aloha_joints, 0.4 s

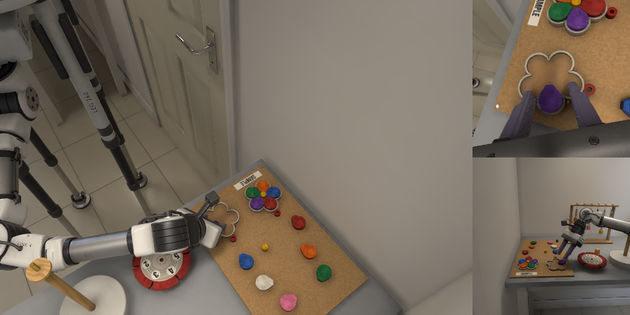R joints 16 77 -81 91 -74 78 -56, 646 369 51, -35 46 -82, 78 62 1, 44. Torso joints 569. Base. Camera 1039 288 867, -55 21 -81, 38 92 -2
[0.279, 1.343, -1.416, 1.589, -1.295, 1.367, -0.986, 0.40, 0.569, 0.000, 0.000, 0.000]

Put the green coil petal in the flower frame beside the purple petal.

[0.216, 1.379, -1.392, 1.502, -1.383, 1.172, -0.654, 0.50, 0.569, 0.000, 0.000, 0.000]
